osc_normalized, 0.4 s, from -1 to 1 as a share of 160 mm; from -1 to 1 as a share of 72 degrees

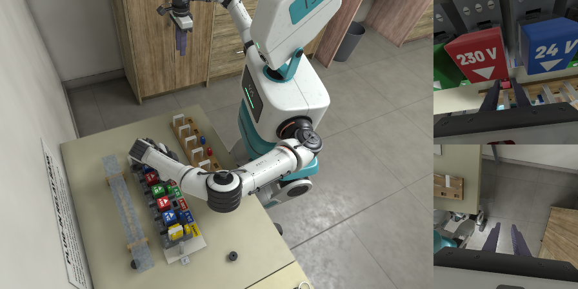R 334 -390 192, 0 0 -100, 25 -97 0, 31. L 385 125 18, -55 -11 -83, 21 -98 0, 34. Base. Camera 478 678 952, -20 -57 -80, -97 21 10

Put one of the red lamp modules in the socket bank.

[0.000, 0.000, 0.000, 0.000, 0.000, 0.000, 0.52, 0.000, 0.000, 0.000, 0.000, 0.000, 0.000, 0.82, 0.000, 0.000, 0.000]
